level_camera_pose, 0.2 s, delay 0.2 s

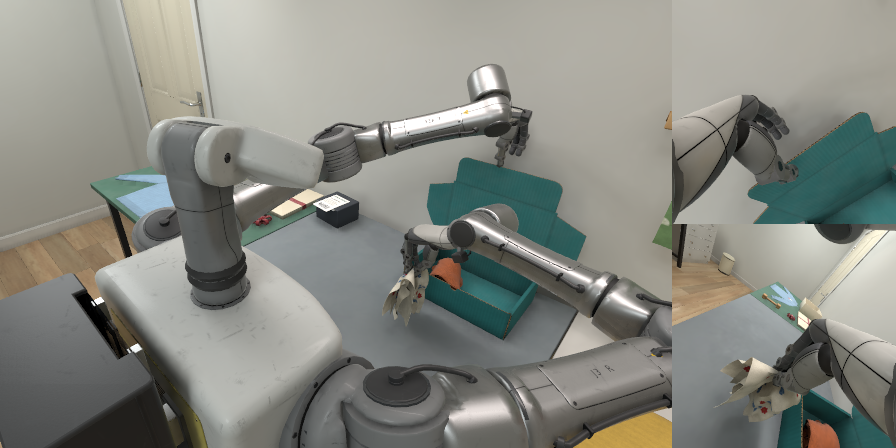R 183 553 732, -17 97 15, -71 -22 67, 0, tips 16 38 135, 25 51 135, 9 53 136, -11 51 132. L 435 341 916, 15 98 14, -72 20 -66, 52, tips 13 -17 134, 25 -84 135, 7 -85 135, -12 -85 131. Base. Camera 724, 0 51 86, 100 -1 0
R546638433483597515429478567000t500500500i500500500m500500500r500500500 L609585479515598514428520434052t500500500i500500500m500500500r500500500 B500500500

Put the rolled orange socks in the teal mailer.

R547654432476594522431467565000t505536483i493482491m497489494r500501500 L609585479515598514428521434052
